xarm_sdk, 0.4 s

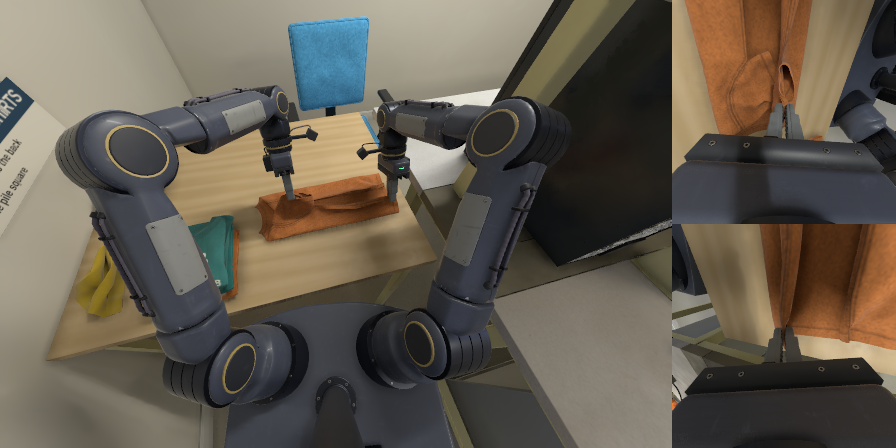R 459 -213 47, -43 -7 -90, 89 16 -43, 4. L 450 86 100, -43 -7 -90, -89 -15 44, 4. Base. Head -5 58. Camera 42 -6 585, 53 -5 -85, -9 -100 0
right.set_servo_cartesian([459.4, -213.1, 47.4, -154.3, -0.3, 100.0])
right.set_gripper_position(32)
left.set_servo_cartesian([449.7, 86.0, 99.5, 154.1, 0.2, -80.4])
left.set_gripper_position(33)
base.move(0.0, 0.0, 0.0)
head.move(-4.9, 58.0)

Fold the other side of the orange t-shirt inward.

right.set_servo_cartesian([461.5, -212.5, 45.3, -153.2, -0.2, 100.0])
right.set_gripper_position(49)
left.set_servo_cartesian([455.7, 87.6, 93.7, 153.1, 0.1, -80.4])
left.set_gripper_position(49)
base.move(0.0, 0.1, 0.0)
